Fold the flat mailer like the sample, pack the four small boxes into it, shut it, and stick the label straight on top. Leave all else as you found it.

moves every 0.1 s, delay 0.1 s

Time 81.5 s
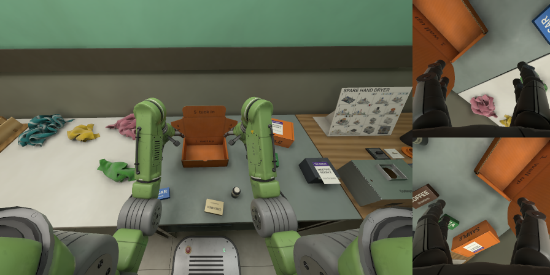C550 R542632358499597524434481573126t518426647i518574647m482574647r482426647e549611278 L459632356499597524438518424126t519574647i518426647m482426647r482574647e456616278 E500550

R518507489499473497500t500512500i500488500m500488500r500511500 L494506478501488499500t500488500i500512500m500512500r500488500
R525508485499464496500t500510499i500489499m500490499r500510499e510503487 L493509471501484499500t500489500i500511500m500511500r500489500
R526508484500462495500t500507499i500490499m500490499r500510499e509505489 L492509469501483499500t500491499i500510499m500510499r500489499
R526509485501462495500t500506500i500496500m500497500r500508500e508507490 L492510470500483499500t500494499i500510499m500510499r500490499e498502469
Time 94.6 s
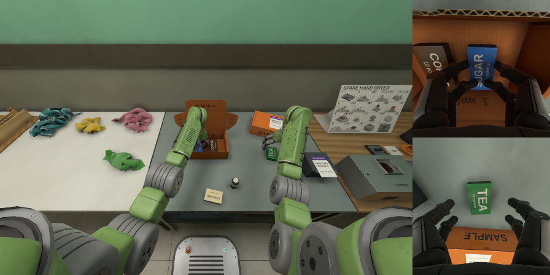C549 R597658372503599510403500524096t519444646i518556646m482556647r482444647e570617297 L492667385500599512400500500043t519530647i518471647m482487641r482513641e470608304 E500550

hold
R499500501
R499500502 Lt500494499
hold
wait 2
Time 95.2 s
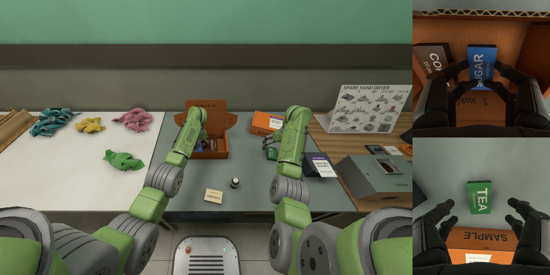C549 R597657372503599510403500524096t519444646i518556646m482556647r482444647e570617297 L492667385500599512400500500044t519530647i518471647m482487641r482513641e470608304 E500550

R500514501t500509500i500493500m500494500r500505500 L497514497t500497499i500504499m500496502r500505502
R502527501500499500500t500515500i500488500m500489500r500511500e500505498 L497513497t499500500i500501500m500501500r500499500e500511501
R502529500i500487500m500488500r500512500 L497512498t500501500i500499500m500499500r500501500
R500522500t500507500i500487500m500488500r500512500 L497509497t500502500i500498500m500498501r500502501
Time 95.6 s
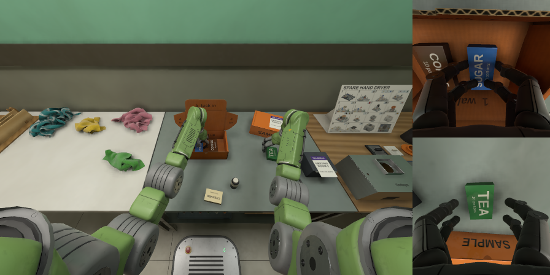C549 R598664372503600510403500523078t519454646i518548646m482549647r482450647e570618296 L492667385500599512400500500045t519531647i518470647m482487640r482513640e470608303 E500550

R499515500i500488500m500488500r500512500 L497499497t500502500i500498500m500496502r500503502
R498510499t500501500i500488500m500488500r500512500 L497486497t500503500i500497500m500495502r500505502
R499503499t500504500i500494500m500489500r500512500 L498464498t500507500i500493500m500480505r500521505
Rt500508500i500495500m500495500r500505500 L497446497t500508499i500491499m500478504r500523504
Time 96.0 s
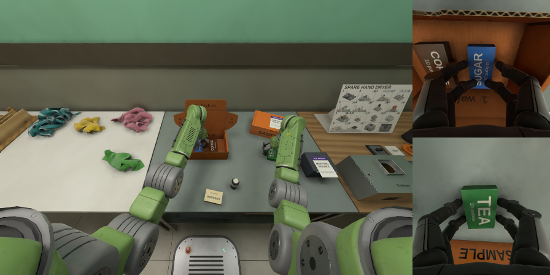C550 R598670371503599510403500523061t518459646i518536646m482536647r482464647e569621293 L491664383500599510400500500051t519534647i518467647m482484642r482515642e470608302 E500550

Rt500511500i500495500m500499500r500500499 L489443492501499500500t500505500i500494500m500481504r500520504
Rt500505501m500500499r500499500 L478451486502498501500m500489502
Rt499500500i500499500m500497499r500503499 L464467479503496501500m500495501r500505501
R499500499500500500500t500503499i500492499m500490498r500509499 L453481473505495501500t500499500m500497500
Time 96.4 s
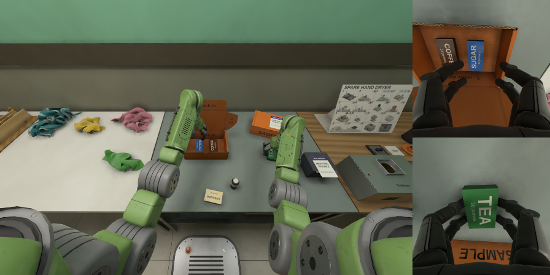C550 R598670371502599510403500523052t518466647i518534646m482535647r482465647e569621294 L486642380499599513400499498064t519540647i518460647m482463646r482537646e468601300 E500550

Rt500508498i500486498m500485498r500515498 L446489470505495501500r500502500
Rt500511498i500483497m500483497r500516497 L445490469505495501500
Ri500485497r500516497 L446490469505494501500
L447490469505494501500
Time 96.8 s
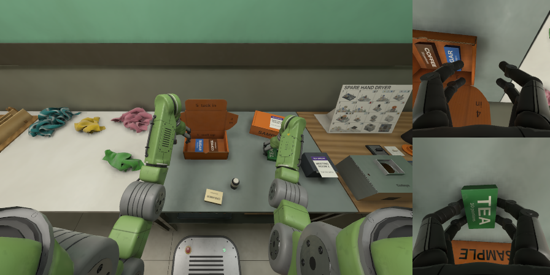C550 R598670371502599510403500523049t518466646i518532646m482532646r482467646e570621294 L462637367497597523400499490063t519539647i518460647m482461646r482539646e457606282 E500550

L447490469506494501500
L446491470506494501500
L446491469505494501500
L450491471505495501500
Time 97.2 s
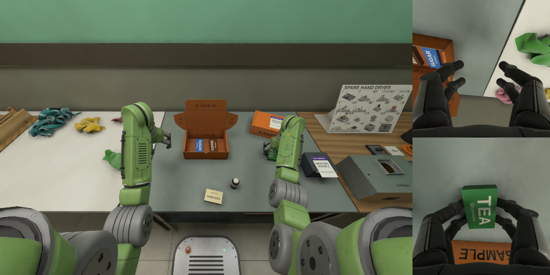C550 R598670372502599510403500523049t518466646i518532646m482532646r482467646e570621294 L443633357495595530401500483063t519539647i518460647m482461646r482539646e452609271 E500550

L468494481
L487498492
L497500498499499501500
hold
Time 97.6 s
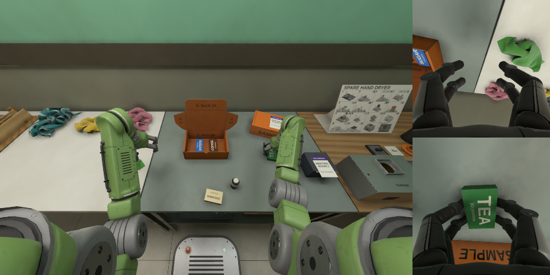C550 R598670372502599510403500523049t518466646i518532646m482532646r482467646e570621294 L432631350493594533402500480063t519539647i518460647m482461646r482539646e450611264 E500550

L500500499
R500499499
R500493499
R498484499
R488469501500499500500
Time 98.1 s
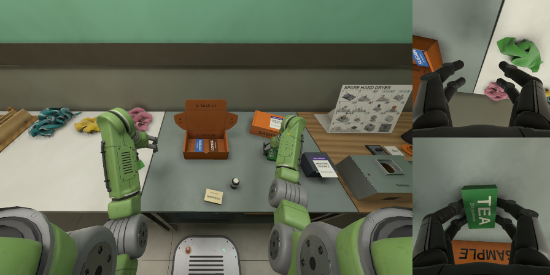C550 R598670371502599510403500523049t518466646i518532646m482532646r482467646e570621294 L432631350493594533402500480063t519539647i518460647m482461646r482539646e450611264 E500550

R475459503500498500500
R457465505500496500500
R442478507500495500500
R435486509500495500500
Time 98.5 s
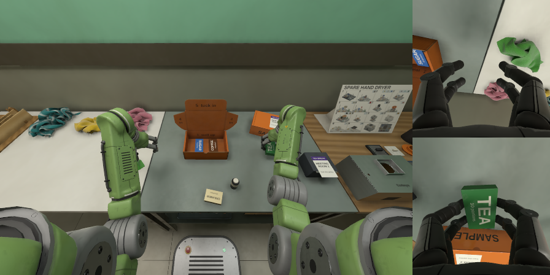C550 R589656373502599510402500520049t518466646i518532646m482532646r482467646e566616295 L432631350493594533402500480063t519539647i518460647m482461646r482539646e450611264 E500550

R435487509500495500500
R435488508500495501500
R436487508500495501500
R436487509500495500500
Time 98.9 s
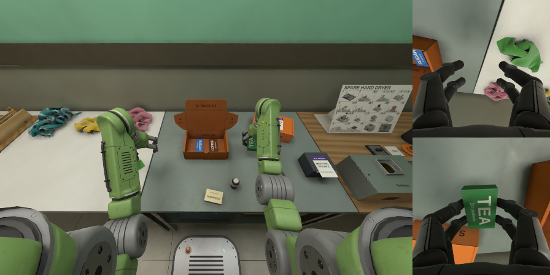C550 R562651377502599510401500513049t518466646i518532646m482532646r482467646e556614297 L432631350493594533402500479063t519539647i518460647m482461646r482539646e450611264 E500550

R436487509500495500500
R436487508500495501500
R436488508500495501500
R439495508500495501500
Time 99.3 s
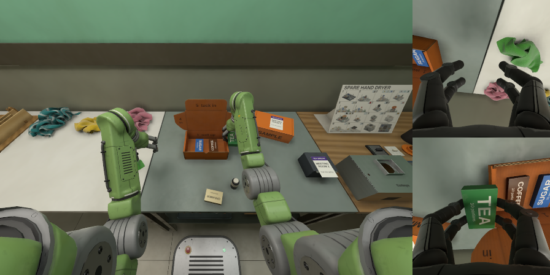C550 R535646380501599510400501506049t518466646i518532646m482532646r482467646e545610302 L432631350493594533402500479063t519539647i518460647m482461646r482539646e450611264 E500550

R445506507501496501500
R464526504501497501500e485507503
R485542501
R498541499
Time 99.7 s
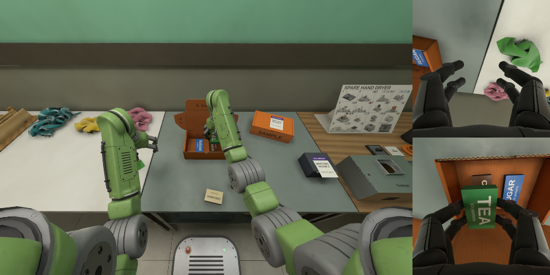C550 R513651384501599510400501500049t518466646i518532646m482532646r482467646e535611306 L433631350493594533402500480063t519539647i518460647m482461646r482539646e451611264 E500550

R502529499
R503521499
R502517499
R501510499
